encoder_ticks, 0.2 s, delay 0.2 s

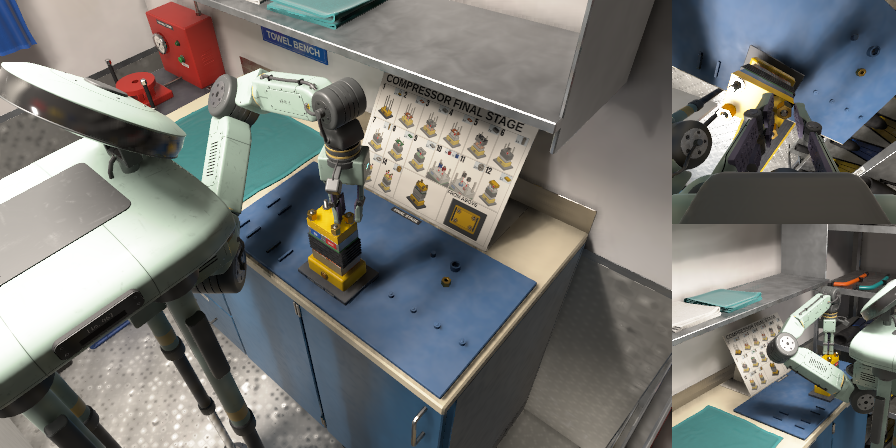R joints -40 119 49 118 -137 -106 -124, 462 -163 211, 0 0 -100, 47 -88 0, 26. Torso joints 616. Base. Camera -50 -705 912, 47 54 -70, 69 -72 -9
1590,3407,2600,3390,487,838,635,26,616,0,0,2048

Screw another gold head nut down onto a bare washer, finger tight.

1589,3407,2600,3390,487,838,634,8,616,0,0,2048
